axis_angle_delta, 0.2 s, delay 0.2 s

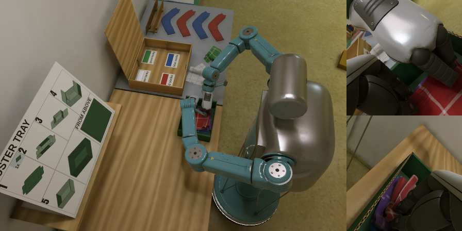R 377 -167 47, 0 0 -100, -2 100 0, 0, tips 16 36 125, 21 49 125, 9 50 126. L 450 -166 46, 0 -3 -100, -1 100 -3, 0, tips 15 -36 124, 22 -50 126, 4 -51 125. Base. Camera 360 612 1256, 13 -50 -85, -97 -25 0

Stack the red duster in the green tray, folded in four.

right position: 0.0 -0.2 0.3; rotation: -0.36 0.87 -0.33 0.1; gripper: 2.3; thumb: -0.1 -1.1 -0.1; index: 0.0 1.9 0.0; middle: -0.4 1.4 -0.1
left position: 0.1 -0.2 0.3; rotation: 0.06 -0.79 -0.61 0.1; gripper: 2.4; thumb: 0.0 1.0 0.0; index: 0.0 -1.7 -0.1; middle: 0.0 -1.6 0.0
